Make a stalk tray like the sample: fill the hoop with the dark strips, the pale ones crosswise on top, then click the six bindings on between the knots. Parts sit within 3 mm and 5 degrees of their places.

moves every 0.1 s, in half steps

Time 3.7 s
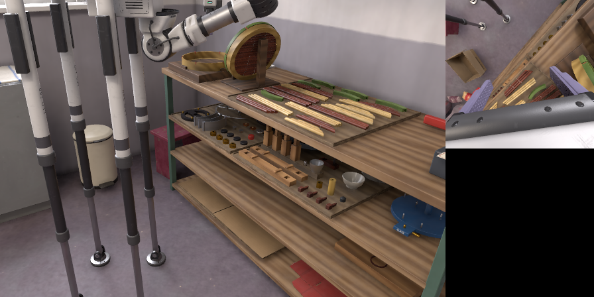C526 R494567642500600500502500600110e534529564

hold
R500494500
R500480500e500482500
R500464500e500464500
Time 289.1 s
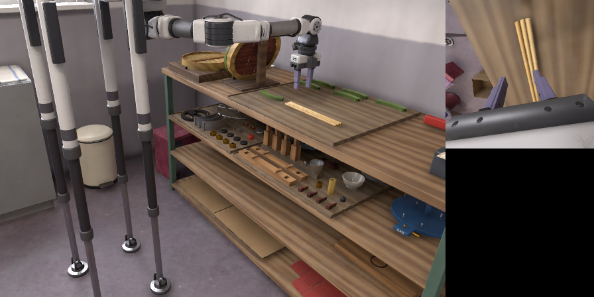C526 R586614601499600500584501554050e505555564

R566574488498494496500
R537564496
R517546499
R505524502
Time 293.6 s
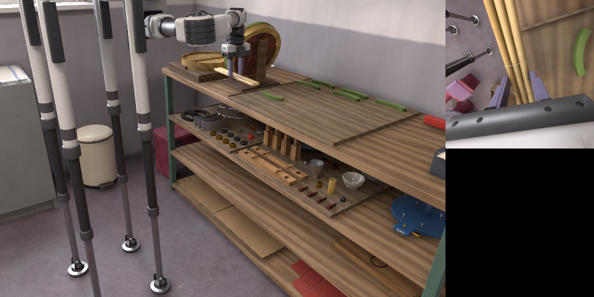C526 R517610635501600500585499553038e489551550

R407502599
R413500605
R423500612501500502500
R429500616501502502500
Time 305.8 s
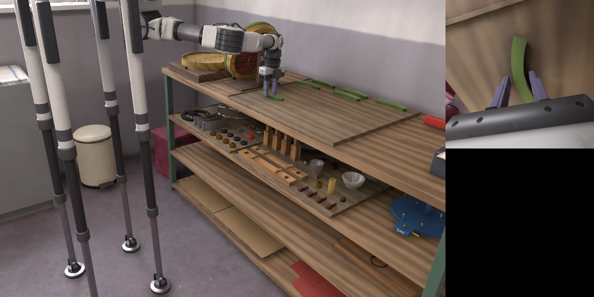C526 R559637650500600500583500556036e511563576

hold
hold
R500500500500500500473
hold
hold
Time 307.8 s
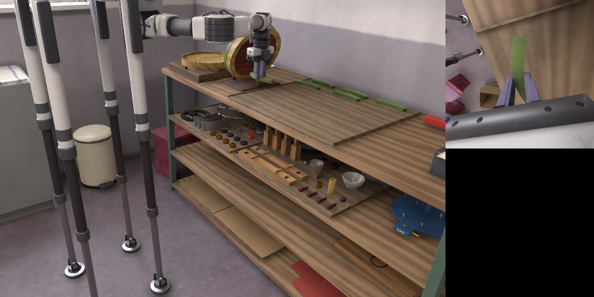C526 R543614643501600500583499556019e502551563

R373474518
R372484531
R376494545
R378498557e526496532
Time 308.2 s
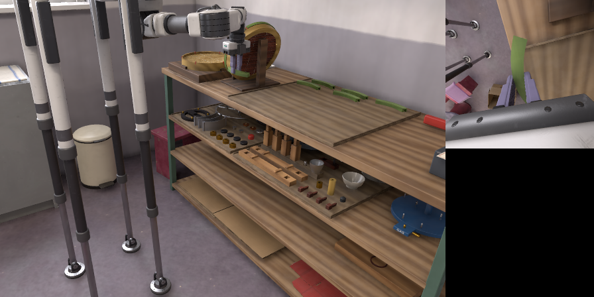C526 R518610649501600500583500556019e500547561

R383500568e543500552
R390500573
R395500582
R399500587
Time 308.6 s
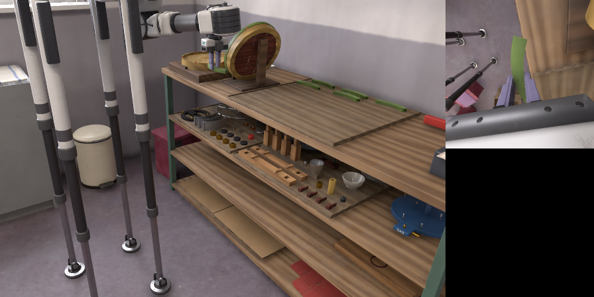C526 R498610661500600500583500556019e510546575

R406500593
R413500599500498500500
R420500604
R424500609
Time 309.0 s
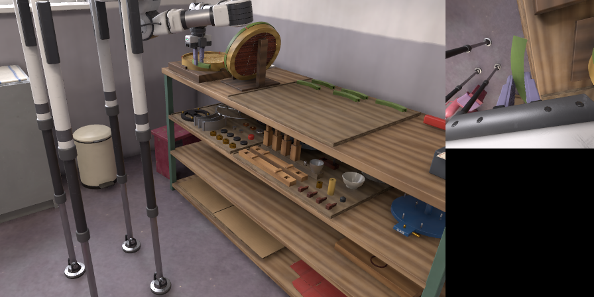C526 R477610683501600500583500556019e521543605

R432500614501500502500e510506662
R440500618
R448500621
R457500626
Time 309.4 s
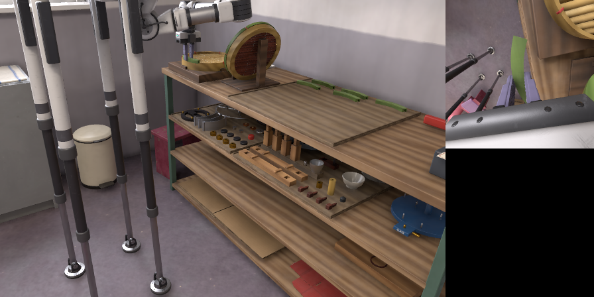C526 R465610707500600499583501556019e520543637

R469498630
R480500631
R493502630
R507506627
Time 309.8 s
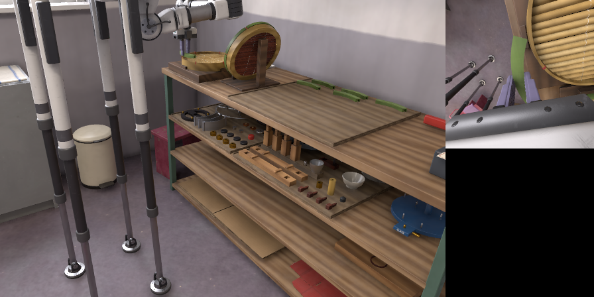C526 R460610733500600499583501556019e512544661

R521514610
R532520588
R528524553
R519524525
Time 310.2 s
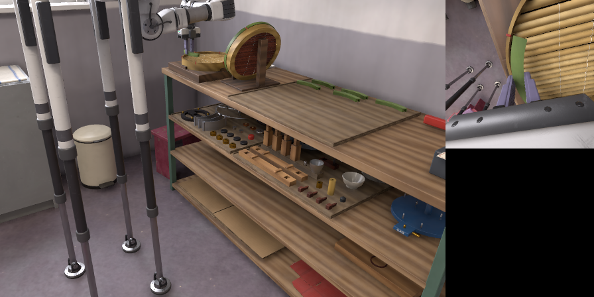C526 R463613750500600499583501556019e506548673

R511518506
hold
hold
hold
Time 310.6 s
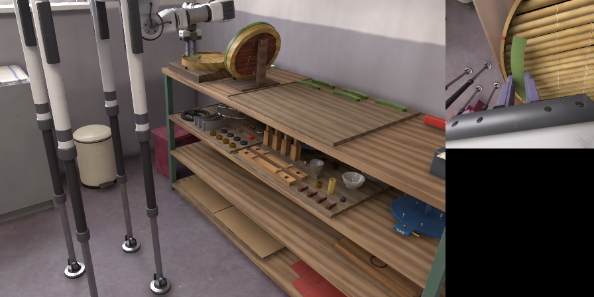C526 R465616752500600500583500556019e506549673

R484502487
R467504477
R467506477
R479510487
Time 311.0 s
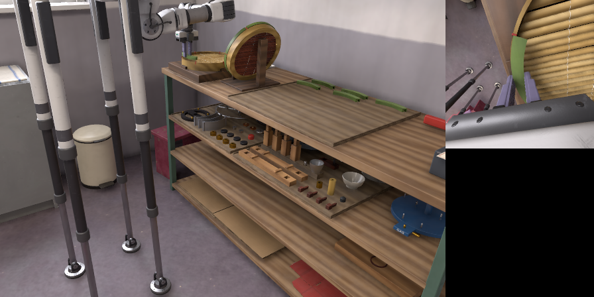C526 R461616749500600500583500556019e506549672

R491514495
R497516499
R500510500
R503506501
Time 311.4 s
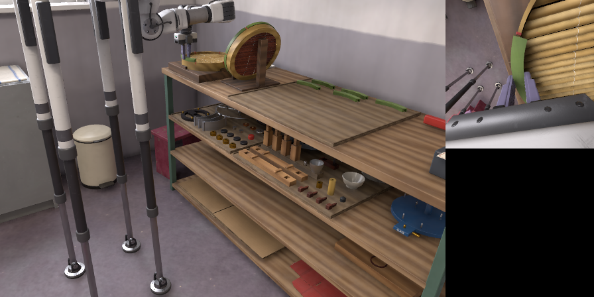C526 R459619748500600500583500556019e506550673

R503502503
R503504503
R503502503
R505502502
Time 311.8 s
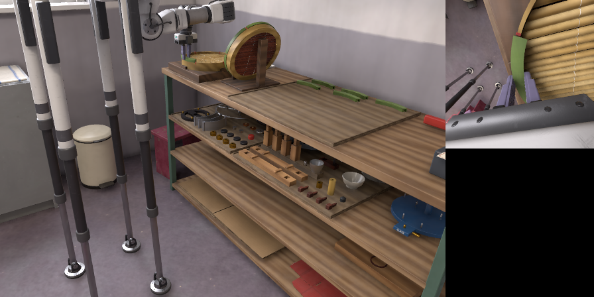C526 R459619748499600500582501557019e506550673

R503506501
R502510499
hold
hold
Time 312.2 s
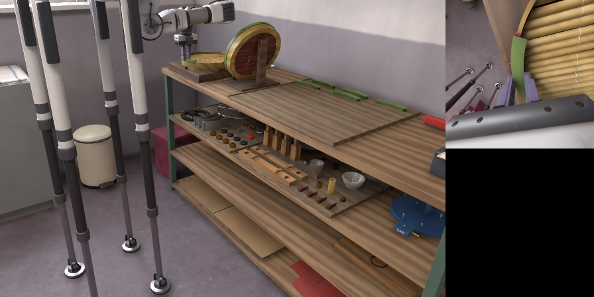C526 R459621748499600500582501557019e506551673

hold
R503506501
R503512501
R503516501
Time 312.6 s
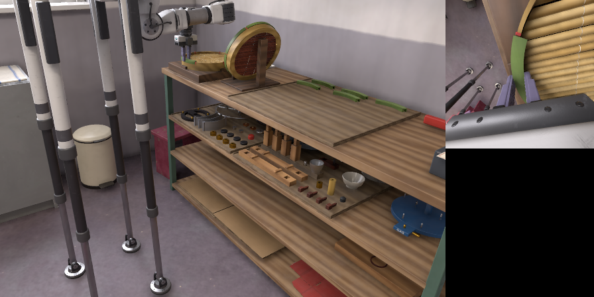C526 R459622748499600500582501557019e506551673

R503516501
R503520501
R503522501
R503522501
hold
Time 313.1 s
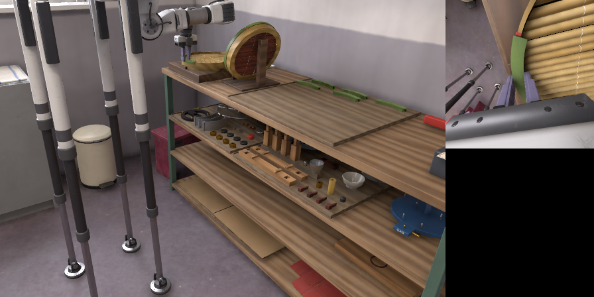C526 R459622748500600500583500556019e506551673

R503514501
R503508501
R503506501
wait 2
R503504501500500500513
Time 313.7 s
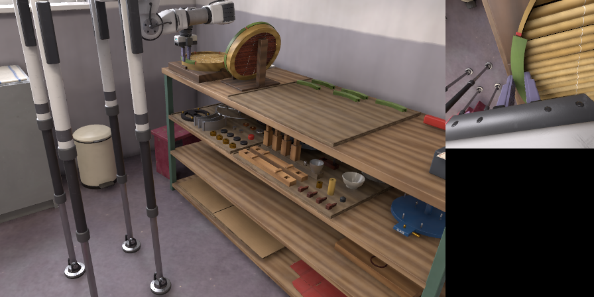C526 R459622748500600500583500556019e506551673

R503500501
hold
hold
hold
hold
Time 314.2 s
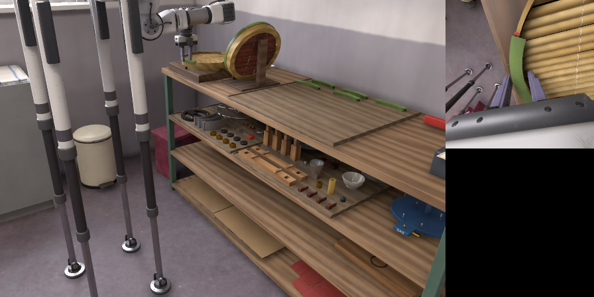C526 R460622748500600500583500556032e506551672

hold
hold
hold
R498500501
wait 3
R499488498
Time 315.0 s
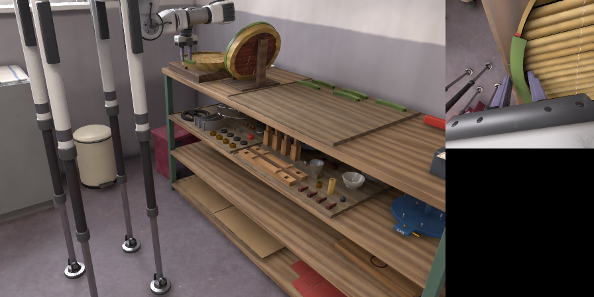C526 R459622748500600500583500556032e506551673

R499474498
R500458500
R500454496500500500504
R504456468
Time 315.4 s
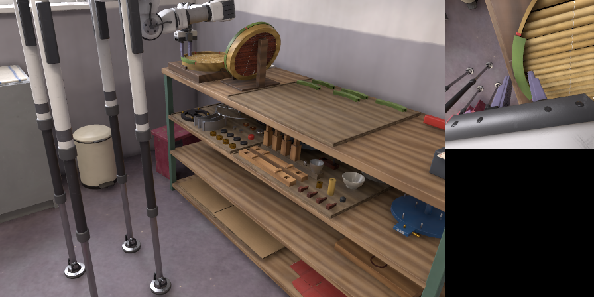C526 R459615748500600500583500556032e506547672

R508464434499498498500e531486448
R516480398499494498500e543490422
R521492379500492500500
R532500368498490501500
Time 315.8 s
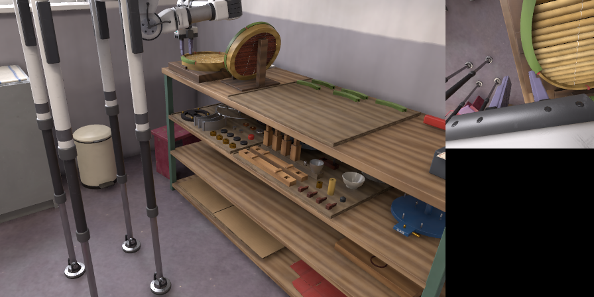C526 R461610733501600501581499558036e514545657

R537500368498488501500
R544502371498488501500
R550502374498488501500
R558502377498488501500
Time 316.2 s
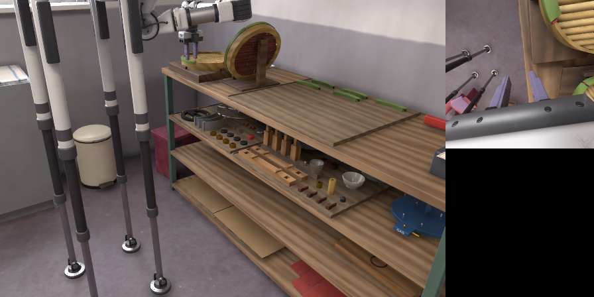C526 R470610704500600501576499565036e521543630

R563502379498488501500
R569502383498488501500
R575500387498488501500
R581500393498488501500e458518344
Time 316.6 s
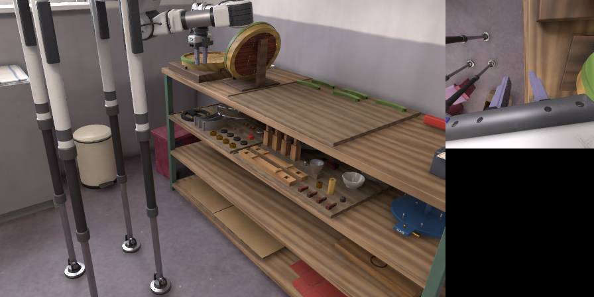C526 R484610680500600501570500572036e519544598

R584500399500488500500e444514354
R579502413e444514380
R568504429499496498500
R550510453497498499500
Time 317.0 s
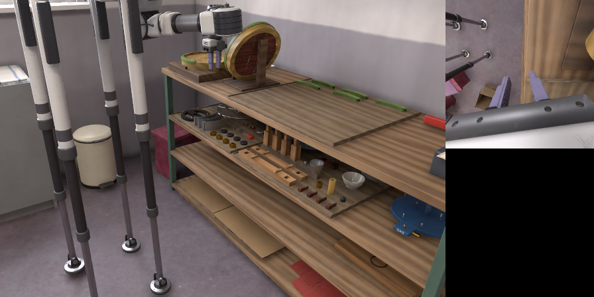C526 R499610662500600501566499575036e508548572

R534514471
hold
R505504496
hold
hold
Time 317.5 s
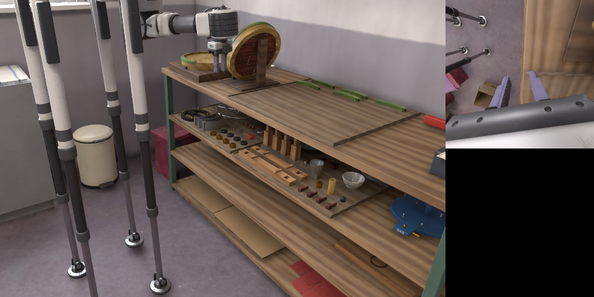C526 R504612658500600500565500576036e506548569

hold
B502498499
B507494496
B515487492
B523480488
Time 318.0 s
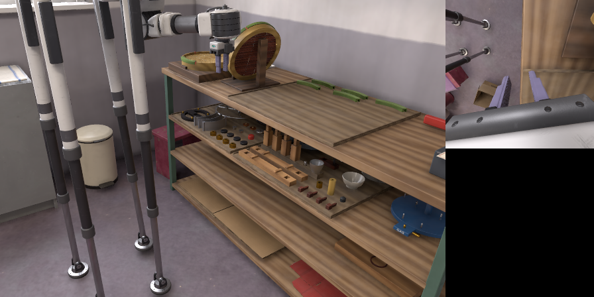C526 R507611657501600500566500575036e509548567

B531472484
B537467480
B541462477
B545459476
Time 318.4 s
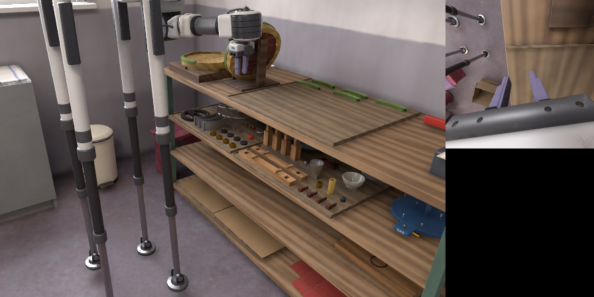C526 R530612648500600500570500571036e527548558

B547456475
B548456474
B548456474
B546458475
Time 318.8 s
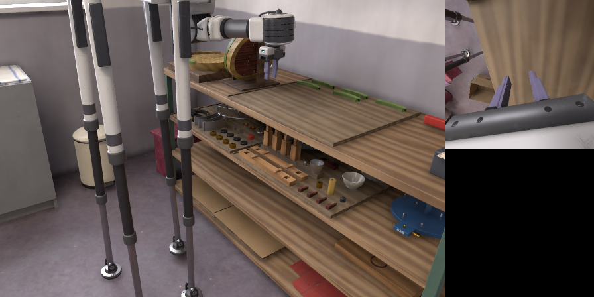C526 R560612633500600500575500566036e551548544

B543461477
B538465479
B532471482
B525477486
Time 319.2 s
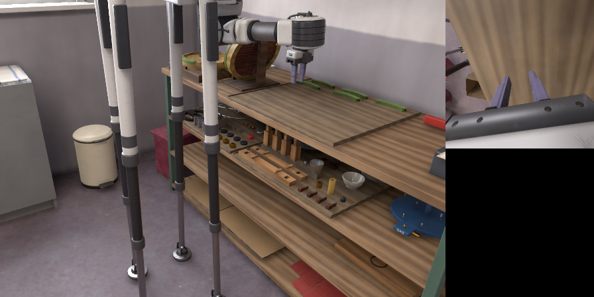C526 R585612620500600500579500562036e569548532

B518484490
B510491495
hold
hold
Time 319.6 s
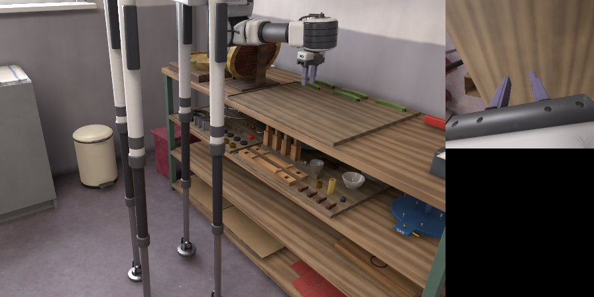C526 R592612615500600500580500560036e575548527

hold
hold
hold
hold
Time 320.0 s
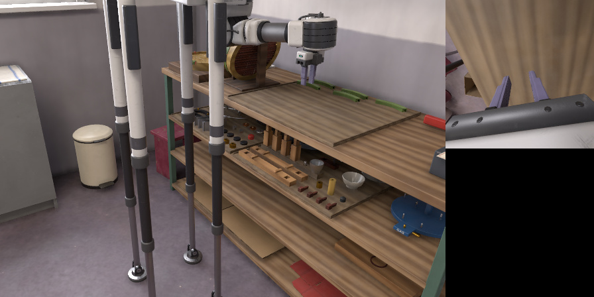C526 R591612616500600500580500560036e575548528

hold
R519492503
R544486508
R583488513
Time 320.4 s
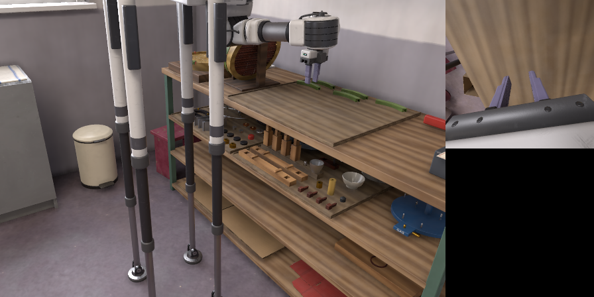C526 R597610616500600500580500560036e576548529

R612494519
R632498521
R637498522
R639500523
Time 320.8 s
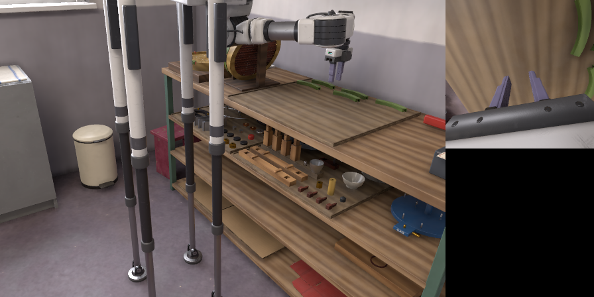C526 R623609620499600500580501560036e584548538

R639498523501500497500
R641500522
R641500522
R639504523
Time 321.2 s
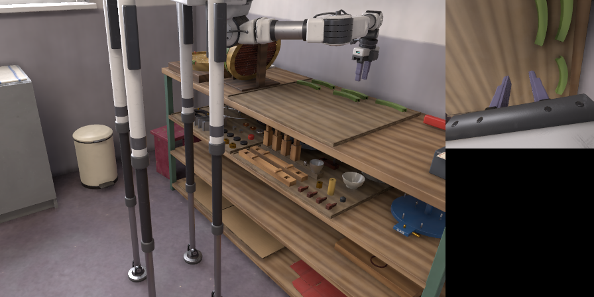C526 R651610625499600500580501560036e594549553

R637508524
R630520522501498497500
R623534521
R599554515
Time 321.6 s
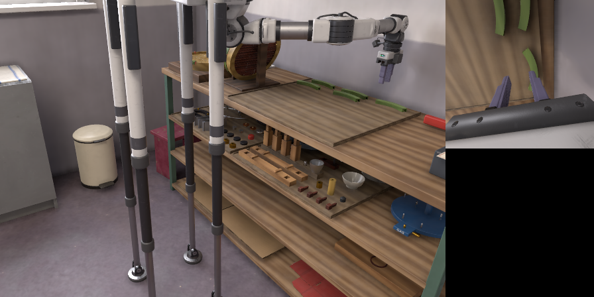C526 R677615628499600500580501561036e602553575

R572568512
R542566507
R519550503
R504530500
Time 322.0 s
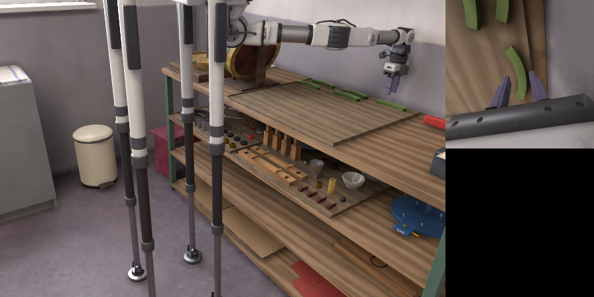C526 R684626630499600500579501561036e604560589

hold
hold
hold
R502500488500504500500
R504500479500506500500
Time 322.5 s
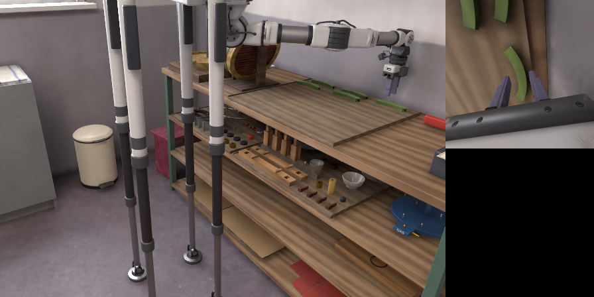C526 R684627629500600500579500561036e604561588

R505500474501508497500
R502500480
R501500487500504500500
hold
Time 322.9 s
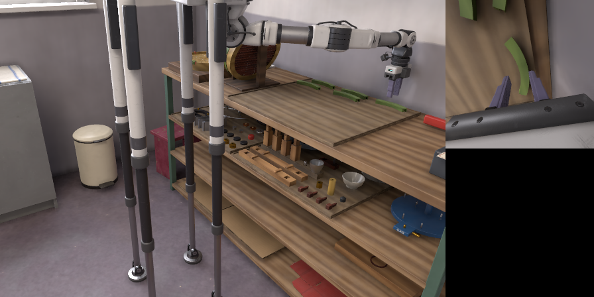C526 R684627625501600500582499557036e604561584

hold
hold
hold
R508514508500498500500
R513528512
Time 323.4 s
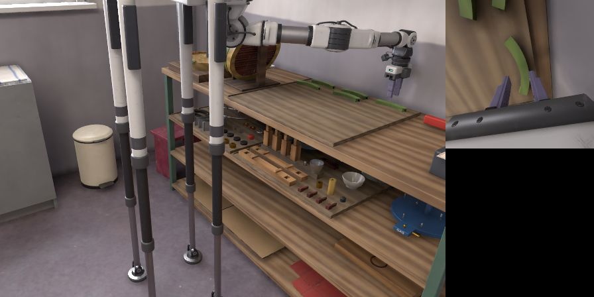C526 R685628625501600500582499557036e604561586

R512540513
R506542504
R502536499
R499528498
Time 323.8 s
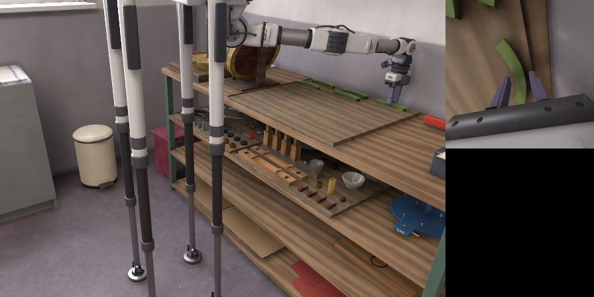C526 R686636626500600500582500557036e604565591

R500514500
hold
hold
R500500500500500500474
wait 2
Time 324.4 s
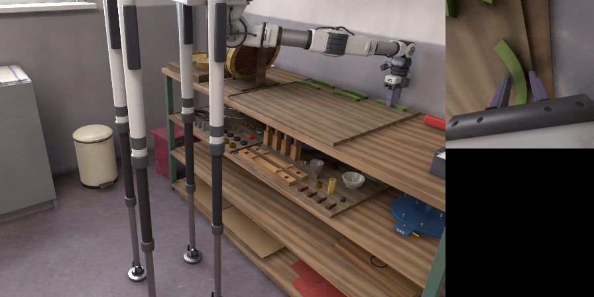C526 R686638626500600500582500557036e604566591

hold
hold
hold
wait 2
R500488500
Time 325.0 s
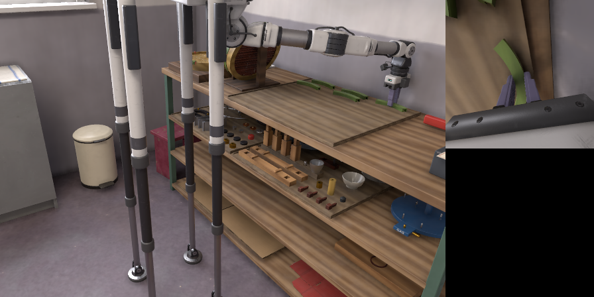C526 R686638626500600500582500557019e604566591

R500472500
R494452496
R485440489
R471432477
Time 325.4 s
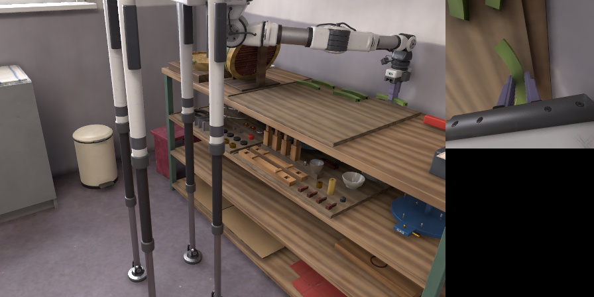C526 R686631626501600500582500557019e604562586

R459428469
R452428472
R444432480
R419448481499500503500
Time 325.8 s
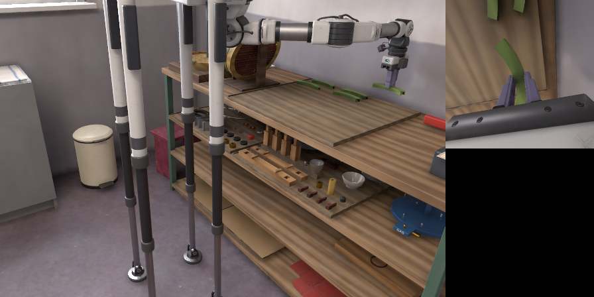C526 R676615621501600500582499557019e601553570

R392464475e463482399
R376480471e451490391
R370490469
R369498472
